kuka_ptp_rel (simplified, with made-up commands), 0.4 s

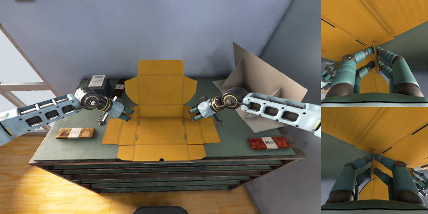R joints 84 58 -102 102 -87 39 87, 534 -157 863, 32 49 -81, -70 70 14, 0, tips 19 -7 130, 19 7 130, -19 3 129, -19 -10 129. L joints 72 58 -88 103 -94 45 89, 534 152 864, 33 -48 -81, 70 70 -13, 0, tips 19 6 131, 19 -8 130, -19 -5 129, -19 9 130. Torso joints 664. Base. Head 0 48. Camera 131 0 1363, 67 0 -74, 0 -100 0

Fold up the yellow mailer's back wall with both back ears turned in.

R: PTP_REL {A1 3.63, A2 -11.50, A3 -1.04, A4 -0.85, A5 -13.35, A6 16.08, A7 38.62}
R: SET_index({index_x 0.0, index_y 0.9, index_z 0.0})
L: PTP_REL {A1 5.34, A2 -11.45, A3 -3.25, A4 -1.31, A5 -12.92, A6 16.71, A7 36.77}
